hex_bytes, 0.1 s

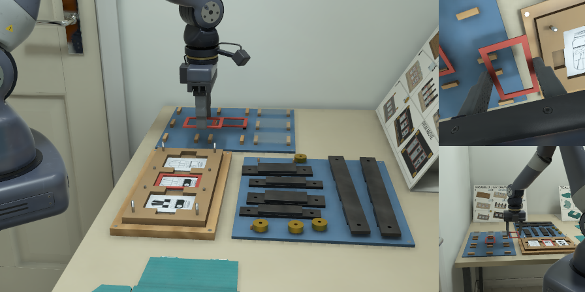R -39 410 1092, -1 100 0, -11 0 -99, 55. Base. Camera 480, -1 40 92, 100 2 0

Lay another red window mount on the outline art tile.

7C8924804800800800838800800800
